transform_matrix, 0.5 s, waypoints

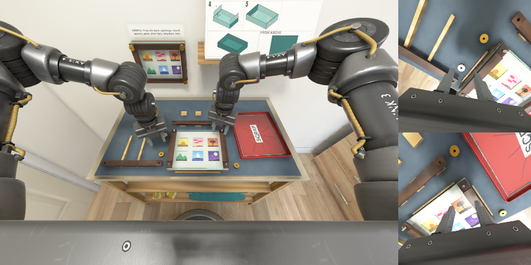R 511 -96 109, 0 0 -100, -39 -92 0, 46. L 449 183 110, 0 0 -100, 39 -92 0, 46. Base. Head 0 53. Camera 124 -1 594, 61 0 -79, 0 -100 0
right matrix: 0.922 -0.386 0.000 0.511 -0.386 -0.922 0.002 -0.096 -0.001 -0.002 -1.000 0.109; gripper: 0.046
left matrix: 0.922 0.386 0.001 0.449 0.386 -0.922 -0.002 0.183 0.000 0.002 -1.000 0.110; gripper: 0.046
base: 0.000 0.000 0.000
head: 0.001 0.918

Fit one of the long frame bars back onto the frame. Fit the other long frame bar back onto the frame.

right matrix: 0.428 -0.904 0.003 0.591 -0.904 -0.428 0.001 -0.049 0.001 -0.003 -1.000 0.108
left matrix: 0.429 0.903 -0.004 0.400 0.903 -0.429 0.000 0.301 -0.002 -0.003 -1.000 0.109
base: 0.000 0.000 -0.001
